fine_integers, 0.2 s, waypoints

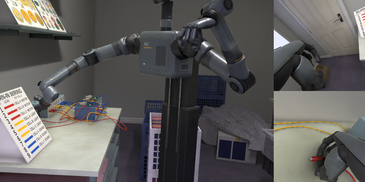R 611 -509 827, 30 10 -95, 15 -99 -6, 0, tips 16 34 107, 25 55 108, 6 45 64, -14 43 57. L 393 439 1296, 20 -2 -98, -97 11 -20, 10, tips 18 -28 107, 26 -65 109, 6 -44 75, -13 -40 67. Base. Camera 1235 1110 1307, -66 -74 -16, -75 66 4
61099,-50939,82691,-30195,-2072,-4758,0,1602,3431,10669,2464,5460,10825,560,4499,6375,-1352,4252,5672,39271,43930,129642,-20026,22335,-2267,1012,1756,-2768,10735,2559,-6475,10872,560,-4385,7458,-1306,-3974,6686,0,0,0

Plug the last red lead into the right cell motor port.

60706,-50350,85868,-30238,-1462,-4871,0,1904,4081,10420,2464,4961,10575,560,4510,6358,-1338,4244,5686,39213,44002,129674,-20025,22332,-2277,1028,1728,-2806,10671,2546,-6532,10827,560,-4385,7448,-1341,-4046,6638,3,0,0
